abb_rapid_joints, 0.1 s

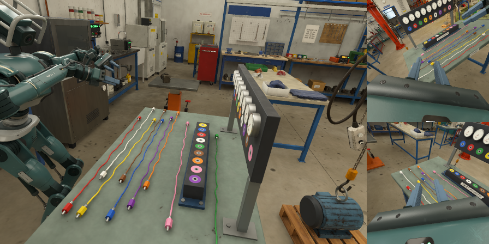R joints 98 62 -78 128 54 -54 31, 515 -151 279, 84 39 -38, 53 -77 37, 32. L joints 104 72 -88 133 60 -32 11, 475 140 286, 75 -61 -26, -64 -55 -53, 32. Torso joints 389. Base. Camera 679 -1194 562, 16 89 -42, 99 -14 7
T_ROB_R: MoveAbsJ [97.6,62.2,-78.3,127.6,54.1,-53.9,31.0], vmax, fine, tool0;
T_ROB_R: g_MoveTo 31.8;
T_ROB_L: MoveAbsJ [103.7,72.2,-87.7,132.5,60.2,-32.0,11.1], vmax, fine, tool0;
T_ROB_L: g_MoveTo 32.3;
Set_torso [388.7];
Set_base [0.0,0.0,0.0];

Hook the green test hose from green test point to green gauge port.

T_ROB_R: MoveAbsJ [102.3,58.6,-77.5,127.2,60.6,-70.9,47.9], vmax, fine, tool0;
T_ROB_L: MoveAbsJ [105.5,68.6,-83.1,130.0,70.3,-46.9,20.9], vmax, fine, tool0;
Set_torso [387.3];
